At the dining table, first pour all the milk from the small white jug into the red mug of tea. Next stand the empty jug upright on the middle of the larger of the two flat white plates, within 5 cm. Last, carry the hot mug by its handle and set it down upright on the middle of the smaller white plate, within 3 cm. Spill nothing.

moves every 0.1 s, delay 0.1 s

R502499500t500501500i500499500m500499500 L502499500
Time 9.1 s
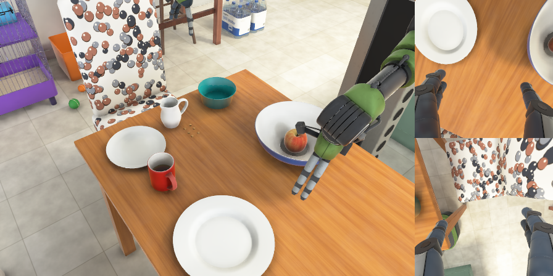C544 R477664585489599502447492584126t500425646i512574647m488574647e552585568 L566663381485599500556509582126t500575645i512426647m488426647e628587421

R500500497501498500500t500505500i500495500m500495500 L501502500499499501500
R498501492503494500500 L500507501497498503500
R494504482507487499500t500504500i500496500m500496500 L497518502493494506500
R490508470512478499500i500501500m500501500 L495530504489491510500
R485511457518468499500t500508502i500494501m500494501 L492541506484485514500
R482513447522460501500t500502500i500498500m500498500 L490547508480480519500
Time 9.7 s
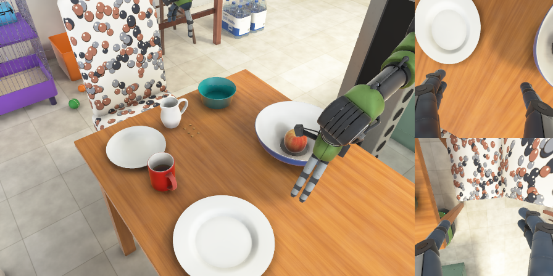C544 R475665581489599507438488577121t500431646i512569647m488569647e549584565 L564668381480598494552516584126t500575645i512426647m488426647e631589424

R482512441524455502500t500507502i500494502m500494502 L490539510480473523500
R484510438524452504500t500498499i500502499m500502499 L492524512483467527500
R488507436524451504500t500506501i500496501m500496501 L498501512490462530500
R490505435523450505500t500512501i500490501m500490501 L507483512499459532500
R493503434522449506500t500497499i500502499m500502499 L517475510509461533500
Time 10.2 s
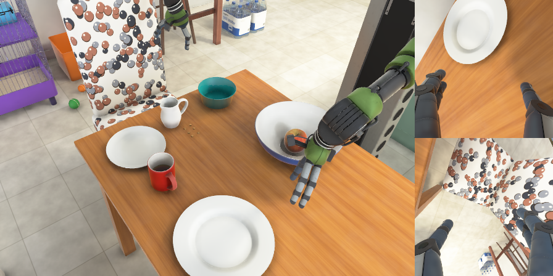C544 R467671559476593527408470524113t500435647i512565648m488565648e546584548 L560681384462584461511546588126t500575645i512426647m488426647e646599439

R497502433522449506500i500504498m500504498 L525478509516467534500
R501501432521449507500 L528486507518475533500
R505501431520449506500i500503499m500503499 L528495505516483529500
R509502431519448506500 L523500503512490523500
R513502430519448505500 L517502501507494516500
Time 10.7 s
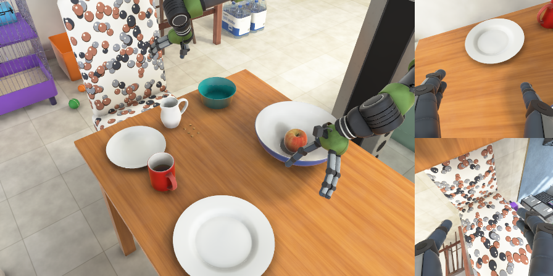C544 R465672533449582527419466451116t500433646i512566646m488566646e557590532 L567674388447572456457522588126t500575645i512426647m488426647e665604453

R517503431518448505500 L510501501504497510500
R521504432517449504500
R525506435516450503500
R528508438516451501500 L501499501500500501500
R528508445515455501500
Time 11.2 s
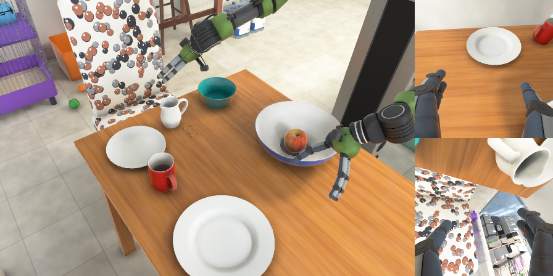C544 R470673506433574504474482405117t500433646i512566646m488566646e572596527 L571674388439567457450510586126t500575645i512426647m488426647e669604456

R526508453513461501500
R521506464510470502500
R515505475506479502500
R509502485504487501500
R505501493
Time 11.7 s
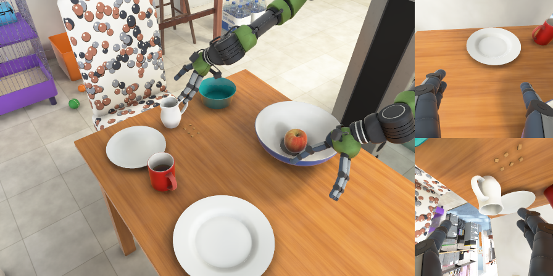C544 R479676487435574484523499403117t500433646i512566646m488566646e582599528 L571674388439567457450509586126t500575645i512426647m488426647e669604456

hold
hold
hold
hold
hold
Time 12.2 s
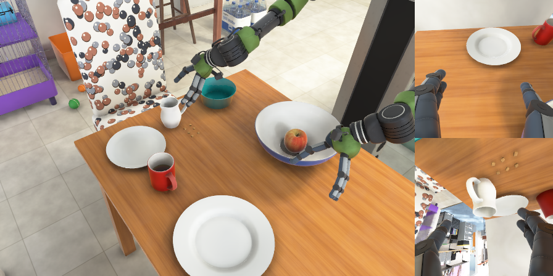C544 R480676485436575481529500404117t500433646i512566646m488566646e583600528 L571674388439567457450509586126t500575645i512426647m488426647e669604456

R501499501
L502499501
hold
R501499501
hold
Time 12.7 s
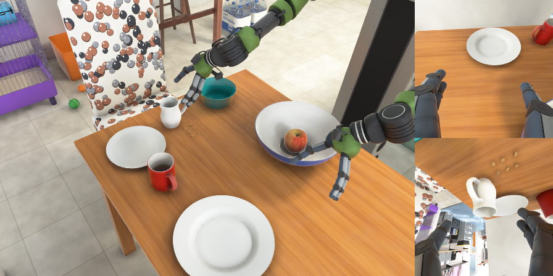C544 R480676485436575481529500404117t500433646i512566646m488566646e583600529 L571674388439567457450509586126t500575645i512426647m488426647e669604456

hold
hold
R501498501
hold
Re502505501 Le501504501
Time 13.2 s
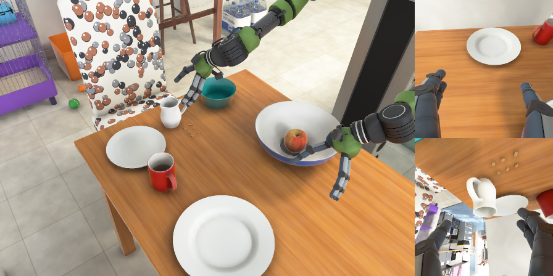C544 R481676485436575481529500404117t500433646i512566646m488566646e583600529 L572674388439567457450509586126t500575645i512426647m488426647e669604456

hold
Re503511502 Le502510502
Re503513503 Le502511503
Re504516503 L500499501e503514503
Re504517503 Le503515503
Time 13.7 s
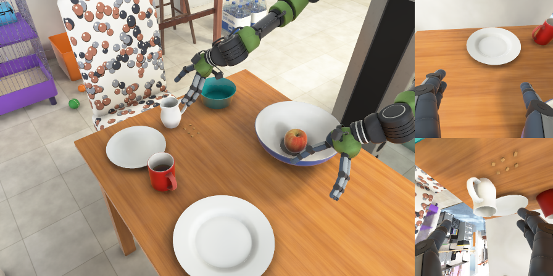C544 R481676485436575481529500404117t500433646i512566646m488566646e584603529 L572674388439567457450509586126t500575645i512426647m488426647e670607457

Re504518504 Le503516503
Re504520504 Le503518503
Re504521504 Le503520503
Re504523504 L501498500e503521503
Re504525504 Le503523503
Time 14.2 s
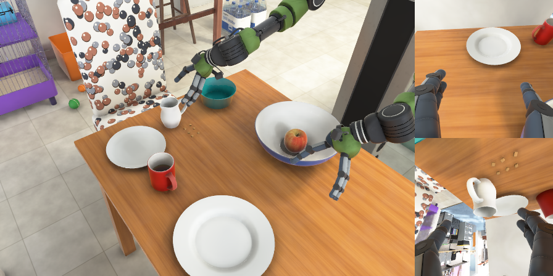C544 R481676485436575481529500404117t500433646i512566646m488566646e586610531 L571674388439567457450509586126t500575645i512426647m488426647e671613458

Re504526503 Le503525503
Re504527503 Le503526503
Re503528503 Le502527503
R500498500e503529502 Le502528502
Re502530502 Le501529502
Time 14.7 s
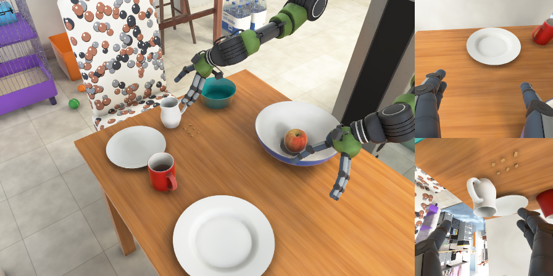C544 R481676485436575481529500404117t500433646i512566646m488566646e588620532 L572674388439567457450509586126t500575645i512426647m488426647e672623460

Re502530501 Le501529501
Re501530501 Le500529500
Re501529501 Le500529500
Re500529500 Le499529499
Re500529500 Le499529499
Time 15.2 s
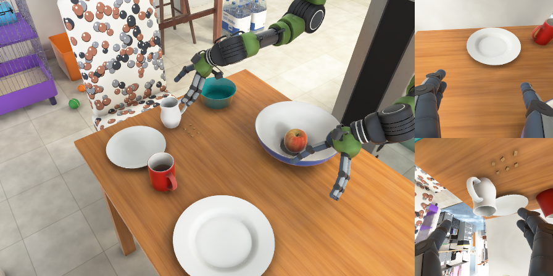C544 R481676485436575481529500404117t500433646i512566646m488566646e588632533 L572674388439567457450509586126t500575645i512426647m488426647e673634461

Re499529499 Le498529498
Re498529499 Le498529498
Re498528498 Le497529497
Re497528498 Le497529496
Re497528497 Le496529496
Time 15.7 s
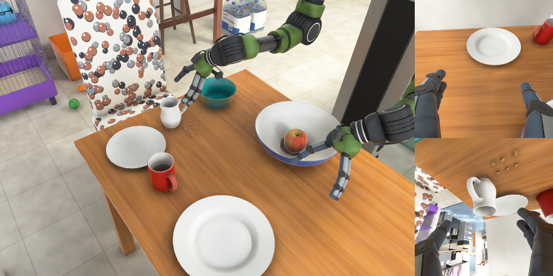C544 R481676485436575481529500404117t500433646i512566646m488566646e588643533 L572674388439567457450509586126t500575645i512426647m488426647e672645460

Re496528497 Le496529495
Re496528496 Le495529495
Re495527496 Le495529494
Re495527496 Le494529494
R501500501e494527495 Le494529493
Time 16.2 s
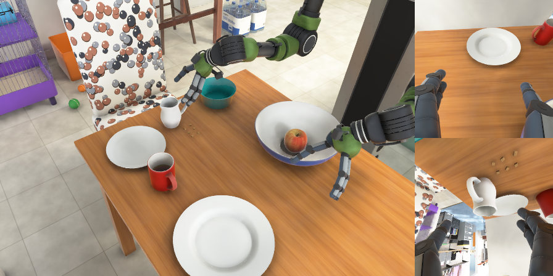C544 R480676485436575481529500404117t500433646i512566646m488566646e587654532 L572674388439567457450509586126t500575645i512426647m488426647e671657459

Re494527495 Le493529492
Re493527494 Le492529491
Re492526494 Le492529491
R500500500e492526493 L500500501e491529490
Re492524494 Le491527490
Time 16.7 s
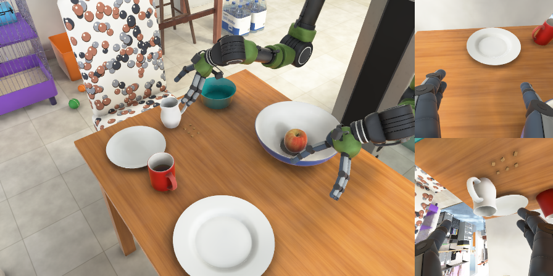C544 R481676485436575481529500404117t500433646i512566646m488566646e584664530 L572674388439567457450509586126t500575645i512426647m488426647e668668456

Re493521494 Le492524491
Re494518495 Le493520492
Re494515495 L501500500e493517493
Re495514496 Le494515493
Re495512496 Le494514494
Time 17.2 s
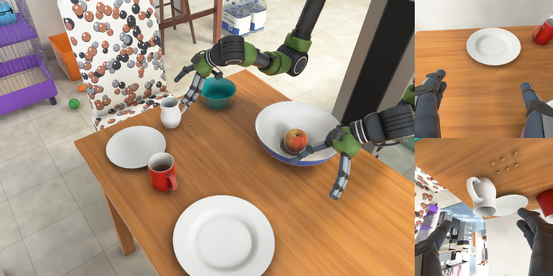C544 R480676485436575481529500404117t500433646i512566646m488566646e581672528 L571674388439567457450509586126t500575645i512426647m488426647e665677452

hold
Re497509497 Le496510495
hold
R501501501
Re499504499 Le498504498
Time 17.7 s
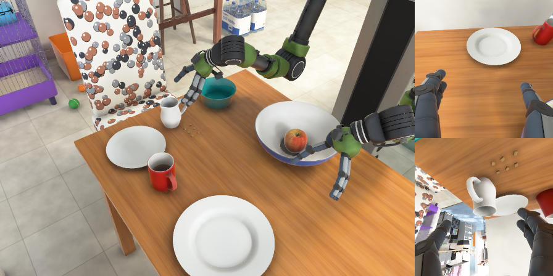C544 R480676485436575481529500404117t500433646i512566646m488566646e580676526 L572674388439567457450509586126t500575645i512426647m488426647e664681451

hold
hold
hold
hold
R499503500t500504500i500495500m500495500
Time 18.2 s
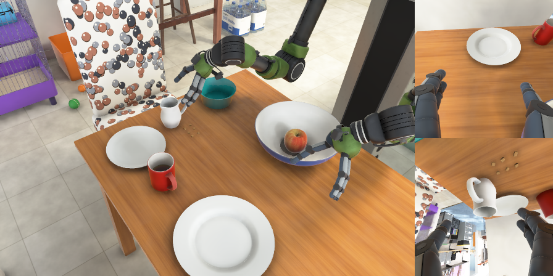C544 R480676485436575481529500404117t500433646i512566646m488566646e580677526 L572674388439567457450509586126t500575645i512426647m488426647e663682450

R498507499
R494517498i500495500m500495500
R491525497t500504499i500495500m500495500
R487533496i500495500m500495500
R485537496499499501500t500504500i500495500m500495500
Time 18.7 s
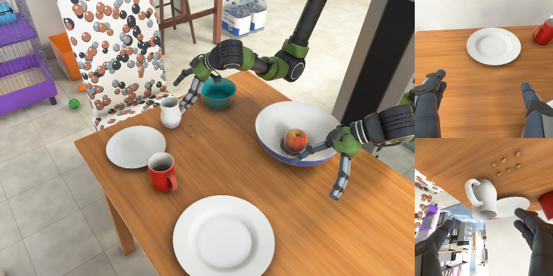C544 R479680484436575481529500404106t500437646i512561646m488561646e580677526 L572674388439567457450509586126t500575645i512426647m488426647e663682450

R484537495t500505500i500495500m500495500
R484535496t500506500i500495500m500495500
R486528496i500495500m500495500
R489521497500500500500t500505500i500494500m500494500
R493514498t500506500i500494500m500494500
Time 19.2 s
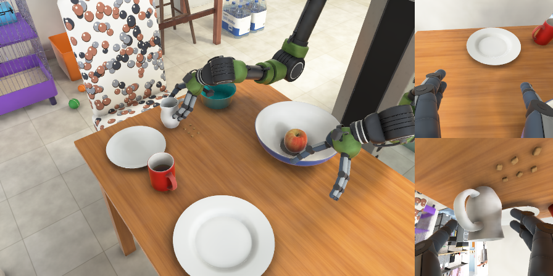C544 R473694482436574480529500404092t500445645i512553646m488553646e579677527 L572674388439567457450509586126t500575645i512426647m488426647e663682450

R495509499t500506500i500494500m500494500
Rt500505500i500494500m500495500
Rt500506500i500495500m500495500
R500500500t500505500i500495500m500495500
Rt500505500i500495500m500495500
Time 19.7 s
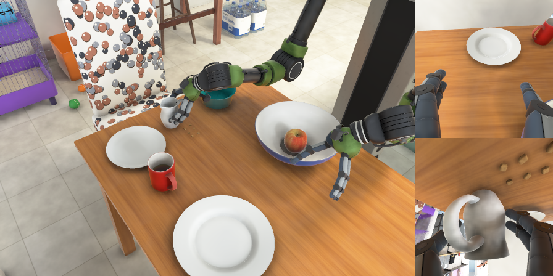C544 R470698482436574480529500404076t500452645i512545646m488545646e578677526 L572674388439567457450509586126t500575645i512426647m488426647e663682450

Rt500505500i500495500m500495500
Rt500505500i500501500m500495500
Rt500501500i500501500m500495500
Rm500495500
Rt500504500i500496500m500497500
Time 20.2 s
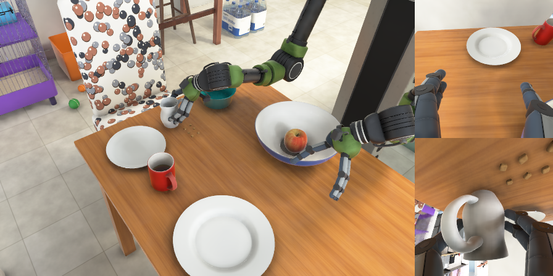C544 R470698482436574480529500404067t500457645i512543646m488539646e578677526 L572674388439567457450509586126t500575645i512426647m488426647e663682450

Rt500513498i500490499m500491499
Rt500522496i500483498m500485498
Rt500524495i500482498m500483497
Rt500524496i500481498m500481497
hold
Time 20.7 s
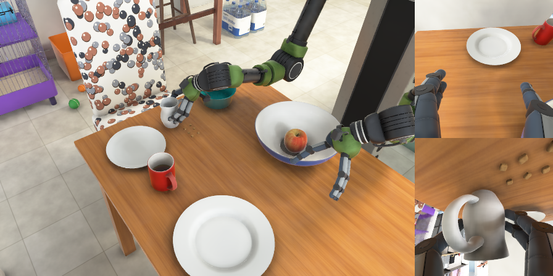C544 R470698482436574480529500404063t500460645i512542646m488538646e578677526 L572674388439567457450509586126t500575645i512426647m488426647e663682450

R501499500
R501495500
R501490500
R501478500
R500468499500498500500
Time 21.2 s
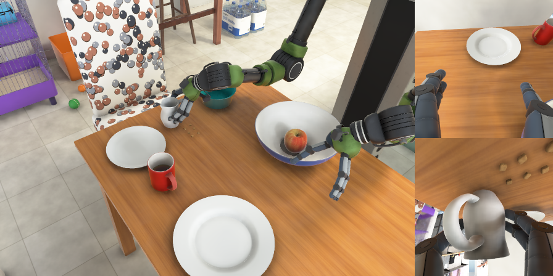C544 R470698482436574480529500404063t500460645i512542647m488538647e578677526 L572674388439567457450509586126t500575645i512426647m488426647e663682450

R500461494501493499500
R499461488503487497500
R498467483504482496500
R497474479505478495500
R497483477506477495500
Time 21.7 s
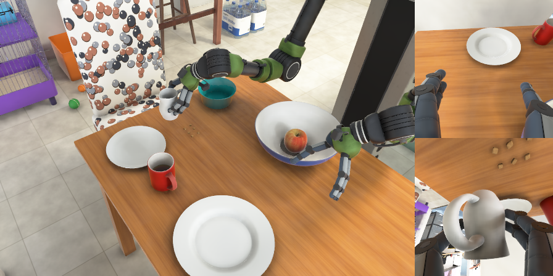C544 R470685478440576476539501408063t500460645i512542647m488538647e574675524 L572674388439567457450509586126t500575645i512426647m488426647e663682450

R496487476506476495500
R495490476506476496500
R494491475506475496500
R493492474507475497500
R493491473507475497500
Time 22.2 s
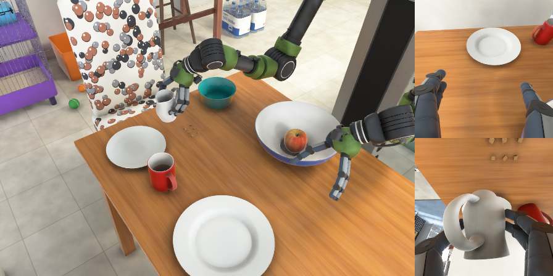C544 R468680469455582465567505425063t500460645i512542647m488538647e569672521 L572674388439567457450509586126t500575645i512426647m488426647e663682450

R493492473507476498500
R492491472507476499500
R492491471507476499500
R491491471508476499500
R491491470508476500500
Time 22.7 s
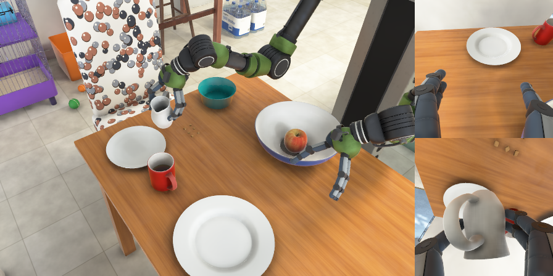C544 R465678458470587462587508452063t500460645i512542647m488538647e561666516 L572674388439567457450509586126t500575645i512426647m488426647e663682450

R490491469508476500500
R491492468509476501500
R491492468510477502500
R493494468512479503500
R494495470515481504500
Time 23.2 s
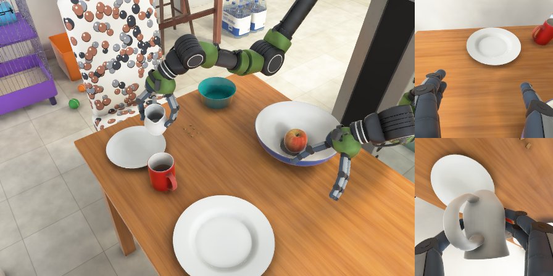C544 R461676445483592465598512484063t500460645i512542647m488538647e553658509 L571674388439567457450509586126t500575645i512426647m488426647e663682450

R496497474518485505500
R499499478520489507500
R502501483521493508500
R504502487521496509500
R504501490519498508500
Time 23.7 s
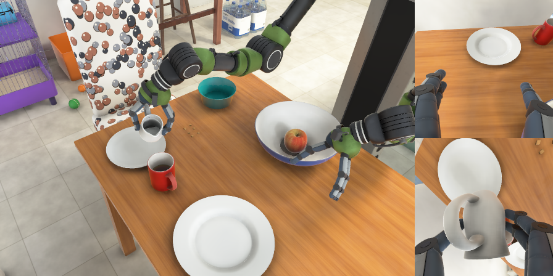C544 R459676435482597484598519507063t500461645i512542647m488538647e550649500 L571674388439567457450509586126t500575645i512426647m488426647e663682450

R504501492517499507500
R503500494513500506500
R503500497509500504500
R502499498
hold
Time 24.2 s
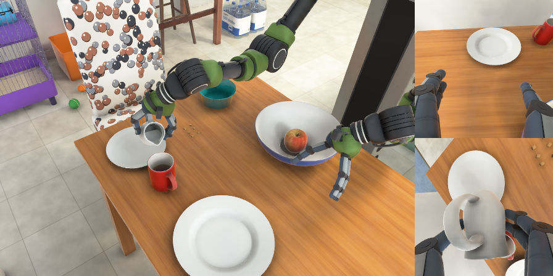C544 R460677432473596505596526514063t500461645i512542647m488538647e552644493 L572674388439567457450509586126t500575645i512426647m488426647e663682450

hold
hold
R501499500502499501500
R501499499505498502500
R500499497510496504500
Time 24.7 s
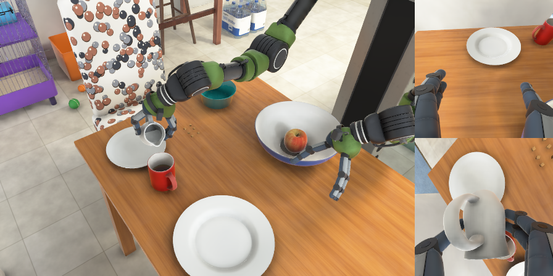C544 R460677432473596507595526515063t500461645i512542647m488538647e552644492 L572674388439567457450509586126t500575645i512426647m488426647e663682450

R499499495515495506500
R499499493518493508500
R498498491520491509500
R499498491520490509500
R499497491519490509500
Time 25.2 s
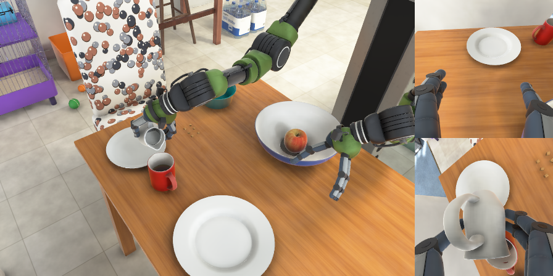C544 R459677430465591523592529527063t500461645i512542647m488538647e553640487 L572674388439567457450509586126t500575645i512426647m488426647e663682450

R499498493516491509500
R499497493514491508500
R500497495511492507500
R500497495510493506500
R500497496509493506500
